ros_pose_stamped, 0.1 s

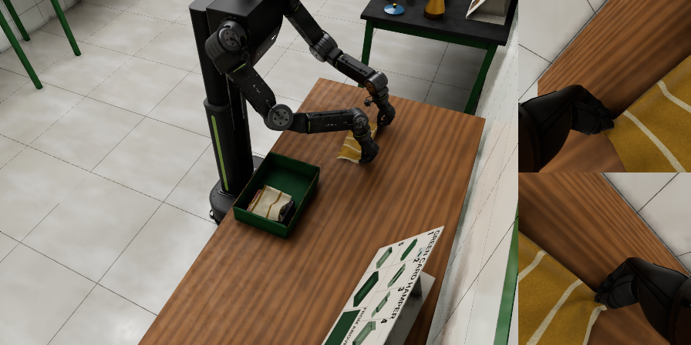R 578 -70 825, -25 0 -97, 97 1 -25, 0, tips 13 32 105, 17 42 105, 3 39 106, -11 38 102, -23 40 92. L 574 136 824, -24 0 -97, -97 0 24, 0, tips 12 -34 105, 19 -43 106, 4 -42 106, -10 -38 102, -23 -40 92. Base. Camera 825 -1242 2075, -35 56 -75, 88 47 -7
right_pose: {position: {x: 0.5781, y: -0.0700, z: 0.8253}, orientation: {x: -0.698, y: -0.705, z: 0.088, w: 0.087}}
right_gripper: {position: 0.0000}
right_thumb: {thumb_x: 0.0126, thumb_y: 0.0315, thumb_z: 0.1052}
right_index: {index_x: 0.0174, index_y: 0.0417, index_z: 0.1054}
right_middle: {middle_x: 0.0032, middle_y: 0.0390, middle_z: 0.1060}
right_ring: {ring_x: -0.0108, ring_y: 0.0383, ring_z: 0.1022}
right_little: {little_x: -0.0227, little_y: 0.0398, little_z: 0.0918}
left_pose: {position: {x: 0.5745, y: 0.1358, z: 0.8240}, orientation: {x: 0.704, y: -0.700, z: -0.086, w: 0.088}}
left_gripper: {position: 0.0000}
left_thumb: {thumb_x: 0.0123, thumb_y: -0.0335, thumb_z: 0.1053}
left_index: {index_x: 0.0185, index_y: -0.0432, index_z: 0.1058}
left_middle: {middle_x: 0.0036, middle_y: -0.0422, middle_z: 0.1064}
left_ring: {ring_x: -0.0101, ring_y: -0.0381, ring_z: 0.1023}
left_little: {little_x: -0.0234, little_y: -0.0403, little_z: 0.0919}
base: {forward: 0.0000, left: 0.0000, turn_left: 0.000}

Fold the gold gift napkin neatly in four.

right_pose: {position: {x: 0.5951, y: -0.0699, z: 0.8244}, orientation: {x: -0.697, y: -0.704, z: 0.095, w: 0.097}}
right_thumb: {thumb_x: 0.0134, thumb_y: 0.0449, thumb_z: 0.1008}
right_index: {index_x: 0.0167, index_y: 0.0349, index_z: 0.1031}
right_middle: {middle_x: 0.0042, middle_y: 0.0354, middle_z: 0.1034}
right_ring: {ring_x: -0.0109, ring_y: 0.0383, ring_z: 0.1022}
left_pose: {position: {x: 0.5914, y: 0.1368, z: 0.8232}, orientation: {x: 0.703, y: -0.698, z: -0.096, w: 0.096}}
left_thumb: {thumb_x: 0.0140, thumb_y: -0.0472, thumb_z: 0.1006}
left_index: {index_x: 0.0171, index_y: -0.0349, index_z: 0.1034}
left_middle: {middle_x: 0.0039, middle_y: -0.0372, middle_z: 0.1040}
left_ring: {ring_x: -0.0100, ring_y: -0.0379, ring_z: 0.1022}
base: {forward: 0.0001, left: 0.0000, turn_left: 0.000}
